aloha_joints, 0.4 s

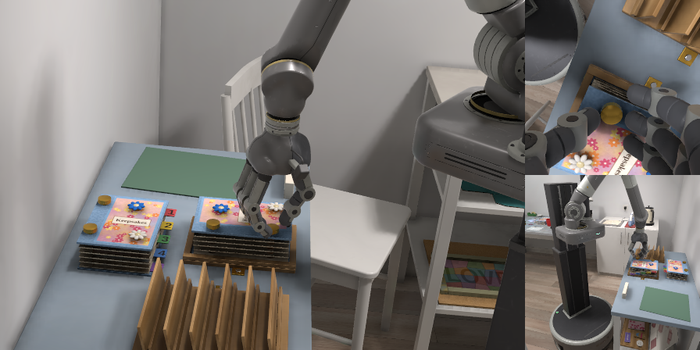R joints -51 31 -2 127 -4 25 -16, 331 318 103, 0 0 -100, 54 84 0, 25, tips 0 -25 176, 30 23 178, 0 24 178, -30 24 178. Torso joints 831. Base. Camera -428 1441 866, 51 -73 -45, -79 -60 7
[-0.896, 0.538, -0.033, 2.217, -0.075, 0.444, -0.284, 0.17, 0.000, -0.025, 0.176, 0.030, 0.023, 0.178, 0.000, 0.024, 0.178, -0.030, 0.024, 0.178, 0.831, 0.000, 0.000, 0.000]

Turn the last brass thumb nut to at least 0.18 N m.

[-0.700, 0.544, 0.178, 2.215, -0.350, 0.464, -0.981, 0.17, 0.000, -0.025, 0.176, 0.030, 0.023, 0.178, 0.000, 0.024, 0.178, -0.030, 0.024, 0.178, 0.830, 0.000, 0.000, 0.000]
